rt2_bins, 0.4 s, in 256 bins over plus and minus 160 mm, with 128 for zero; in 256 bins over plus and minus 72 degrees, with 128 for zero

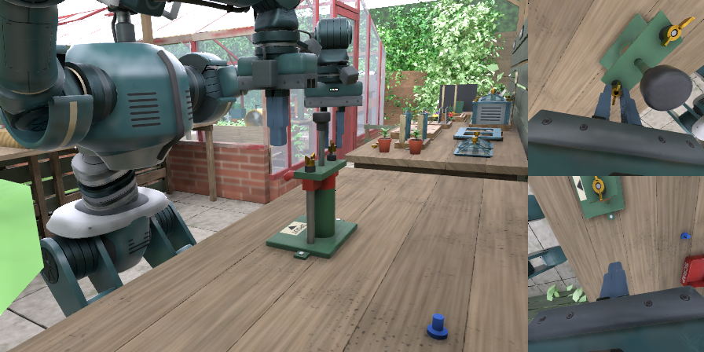R 431 -76 1034, 0 0 -100, 100 0 0, 0. L 432 153 992, 0 1 -100, -88 -47 0, 16. Base. Camera 711 -589 1118, -50 83 -24, 86 51 -4

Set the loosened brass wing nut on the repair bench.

0 128 128 128 128 128 128 253 127 141 141 128 128 125 255 128 128 128
